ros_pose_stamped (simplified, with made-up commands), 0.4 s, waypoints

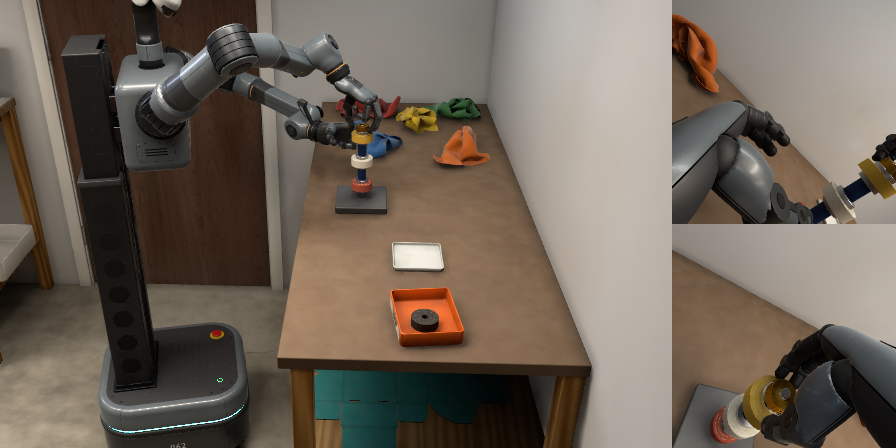R 580 -164 231, -1 0 -100, 85 -53 -1, 41, tips 17 18 124, 26 76 125, 6 75 124, -13 40 62. L 574 -12 126, 7 -100 0, -100 -7 0, 68, tips 16 -4 123, 27 -89 125, 6 -89 124, -13 -41 66. Camera 188 -1934 934, 16 86 -48, 98 -18 0
right_pose: {position: {x: 0.5796, y: -0.1638, z: 0.2313}, orientation: {x: -0.874, y: -0.485, z: 0.003, w: 0.001}}
right_gripper: {position: 0.0405}
right_thumb: {thumb_x: 0.0169, thumb_y: 0.0181, thumb_z: 0.1236}
right_index: {index_x: 0.0261, index_y: 0.0757, index_z: 0.1250}
right_middle: {middle_x: 0.0056, middle_y: 0.0746, middle_z: 0.1243}
right_ring: {ring_x: -0.0132, ring_y: 0.0402, ring_z: 0.0622}
left_pose: {position: {x: 0.5740, y: -0.0121, z: 0.1262}, orientation: {x: 0.519, y: -0.480, z: 0.518, w: 0.482}}
left_gripper: {position: 0.0678}
left_thumb: {thumb_x: 0.0165, thumb_y: -0.0044, thumb_z: 0.1234}
left_index: {index_x: 0.0274, index_y: -0.0888, index_z: 0.1246}
left_middle: {middle_x: 0.0056, middle_y: -0.0886, middle_z: 0.1245}
left_ring: {ring_x: -0.0131, ring_y: -0.0406, ring_z: 0.0664}

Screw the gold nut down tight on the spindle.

right_pose: {position: {x: 0.5792, y: -0.1657, z: 0.2313}, orientation: {x: -0.618, y: -0.786, z: -0.001, w: 0.001}}
right_gripper: {position: 0.0409}
right_thumb: {thumb_x: 0.0168, thumb_y: 0.0172, thumb_z: 0.1236}
right_index: {index_x: 0.0258, index_y: 0.0752, index_z: 0.1250}
right_middle: {middle_x: 0.0056, middle_y: 0.0748, middle_z: 0.1243}
right_ring: {ring_x: -0.0131, ring_y: 0.0402, ring_z: 0.0665}
left_pose: {position: {x: 0.5741, y: -0.0115, z: 0.1259}, orientation: {x: 0.519, y: -0.480, z: 0.518, w: 0.482}}
left_gripper: {position: 0.0673}
left_thumb: {thumb_x: 0.0167, thumb_y: -0.0050, thumb_z: 0.1234}
left_index: {index_x: 0.0277, index_y: -0.0890, index_z: 0.1245}
left_middle: {middle_x: 0.0056, middle_y: -0.0893, middle_z: 0.1244}
left_ring: {ring_x: -0.0133, ring_y: -0.0406, ring_z: 0.0665}
